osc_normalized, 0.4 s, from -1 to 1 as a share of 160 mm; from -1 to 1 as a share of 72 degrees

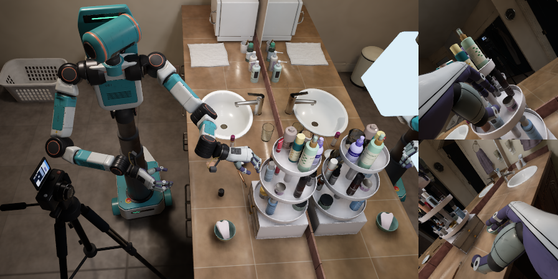R 483 167 263, -17 94 -29, 99 16 -5, 63, tips 15 8 122, 21 87 123, 4 87 123, -12 87 119, -27 88 105. L 660 495 468, 23 51 -83, -18 -82 -55, 25, tips 15 -28 122, 24 -67 123, 6 -67 123, -8 -31 78, -18 -32 70. Camera 1401 97 1602, -63 18 -76, 22 97 4

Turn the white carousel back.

[0.000, -0.001, 0.000, 0.000, 0.000, 0.000, -0.36, 0.000, 0.000, 0.000, 0.000, 0.000, 0.000, 0.000, 0.000, 0.000, 0.000, 0.000, 0.000, 0.000, 0.000, 0.000, -0.055, 0.291, 0.413, 0.004, 0.058, 0.182, 0.48, 0.000, 0.000, 0.000, 0.000, 0.000, 0.000, 0.000, 0.000, 0.000, 0.000, 0.000, 0.000, 0.000, 0.000, 0.000]
